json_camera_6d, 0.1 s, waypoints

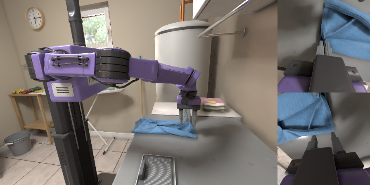R 227 137 585, 7 96 26, 95 2 -32, 44. L 275 154 712, 1 98 -21, -99 4 17, 6. Base. Camera 1222, -6 -97 -25
{"right": {"position": [0.227, 0.137, 0.585], "rotation": [0.316, -0.268, 0.910, 0.946, 0.020, -0.322], "gripper": 0.044}, "left": {"position": [0.275, 0.154, 0.712], "rotation": [-0.172, -0.208, -0.963, -0.985, 0.042, 0.167], "gripper": 0.006}, "base": [0.000, 0.000, 0.000]}

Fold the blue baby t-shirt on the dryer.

{"right": {"position": [0.240, 0.141, 0.584], "rotation": [0.225, -0.254, 0.940, 0.972, -0.004, -0.234], "gripper": 0.044}, "left": {"position": [0.275, 0.154, 0.712], "rotation": [-0.171, -0.209, -0.963, -0.985, 0.040, 0.167], "gripper": 0.007}, "base": [0.000, 0.000, 0.000]}
